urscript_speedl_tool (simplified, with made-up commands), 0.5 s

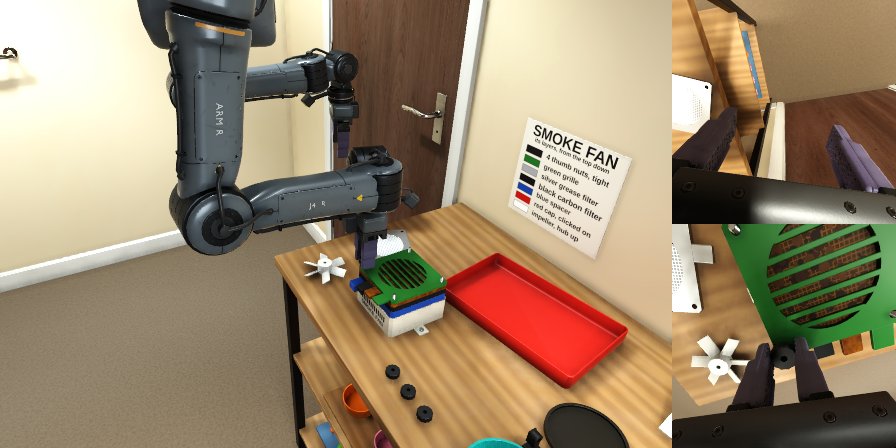R 58 570 760, 0 100 0, 30 0 -95, 24. L 11 491 1161, 0 100 0, -12 0 99, 94. Base. Camera 1482, 0 54 84, 100 0 0

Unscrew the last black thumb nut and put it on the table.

right: speedl(in_tool([-0.007, 0.110, -0.028, 0.02, 0.00, 1.52]), a=5)
right: rq_move(255)
left: speedl(in_tool([0.000, 0.000, 0.000, 0.00, 0.00, 0.00]), a=5)
left: rq_move(0)
set_base([0.000, 0.000, 0.000])
